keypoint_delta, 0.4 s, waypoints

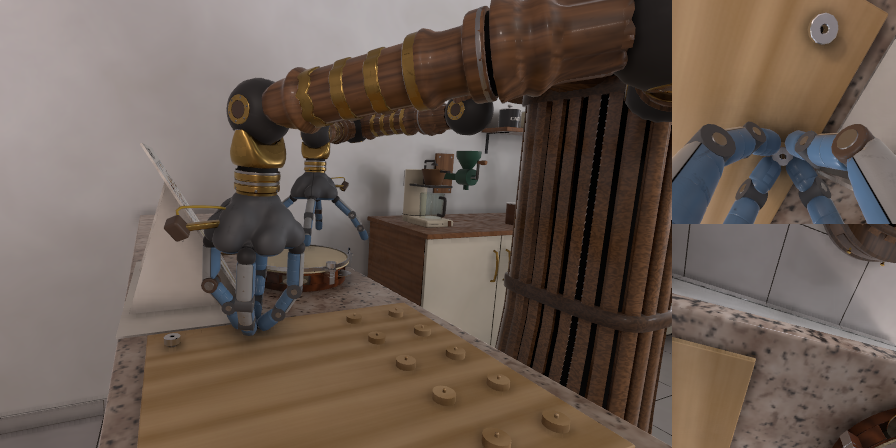R -55 212 1061, 0 100 -4, -7 -4 -100, 195, tips 0 -137 159, 138 0 162, 0 138 161, -138 0 162. L -113 224 534, -5 100 7, -100 -5 -3, 14, tips 0 16 178, 17 0 178, 0 -18 178, -17 0 179. Base. Camera 1121, 1 16 99, 100 -3 0

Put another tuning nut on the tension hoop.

R501503496501491510498509510t500499500i500500500m499493504r499500500 L500498500513501500487500499t500495497i492501496m500508496r509500496 B500500500
